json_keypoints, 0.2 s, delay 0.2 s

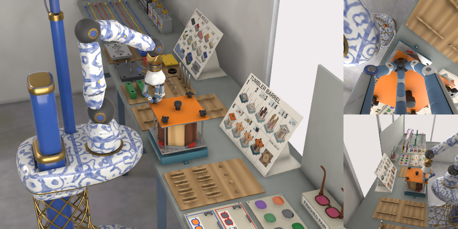R 320 110 220, 0 0 -100, 100 4 0, 9, tips 0 -16 146, 15 8 146, -4 3 145. Base. Camera -224 -1748 1349, 27 80 -53, 95 -32 0
{"arm": {"points": [320.1, 109.8, 339.8, 305.2, 109.1, 219.8, 334.6, 110.2, 219.8], "thumb": [0.0, -16.1, 145.7], "index": [14.5, 8.4, 146.0], "middle": [-4.2, 2.9, 145.2]}, "base": [0.0, 0.0, 0.000]}

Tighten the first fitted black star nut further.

{"arm": {"points": [314.7, 108.9, 340.6, 306.5, 115.0, 220.6, 322.4, 103.0, 220.6], "thumb": [0.0, -0.2, 136.7], "index": [-7.9, -4.1, 131.6], "middle": [13.0, -8.2, 131.2]}, "base": [0.1, 0.0, 0.000]}
